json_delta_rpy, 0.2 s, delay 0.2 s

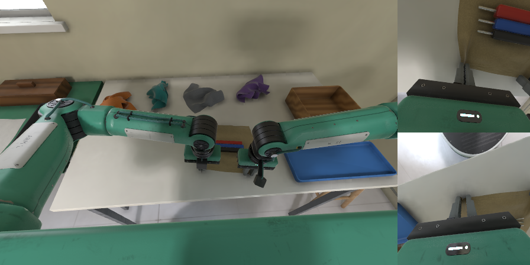R 362 -194 13, 0 1 -100, 11 99 1, 13. L 390 -29 13, 0 0 -100, -11 -99 0, 2. Head -3 53. Camera 128 -5 570, 60 -3 -80, -5 -100 0

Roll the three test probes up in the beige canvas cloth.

{"right": {"position": {"x": 0.2, "y": 2.0, "z": 0.0}, "rotation": {"roll": 0.0, "pitch": 0.3, "yaw": 0.0}, "grip": 0.04}, "left": {"grip": 0.05}}
